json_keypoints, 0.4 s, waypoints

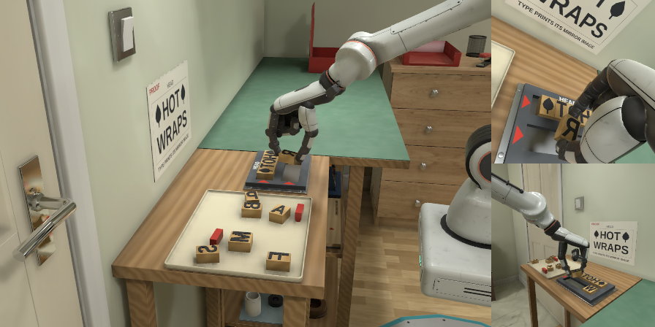R 515 -39 872, 7 -2 -100, 98 -19 7, 22, tips 21 37 176, 21 96 178, 9 64 89, -15 60 80, -31 60 72. Base. Camera 286 1058 1320, 27 -88 -39, -96 -29 -1
{"arm": {"points": [506.4, -36.2, 991.4, 494.4, -35.0, 870.2, 535.1, -43.0, 873.2], "thumb": [21.0, 37.2, 176.4], "index": [21.4, 96.1, 177.9], "middle": [9.3, 64.0, 89.3], "ring": [-14.5, 60.4, 79.6], "little": [-31.2, 59.6, 72.4]}, "base": [0.0, 0.0, 0.000]}

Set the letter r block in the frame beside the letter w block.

{"arm": {"points": [502.7, -64.3, 991.3, 499.7, -65.2, 870.6, 525.5, -66.4, 872.8], "thumb": [21.4, 44.6, 174.5], "index": [21.8, 88.9, 176.1], "middle": [9.3, 64.1, 89.4], "ring": [-14.8, 60.8, 79.1], "little": [-30.3, 58.9, 72.6]}, "base": [0.1, 0.3, 0.000]}
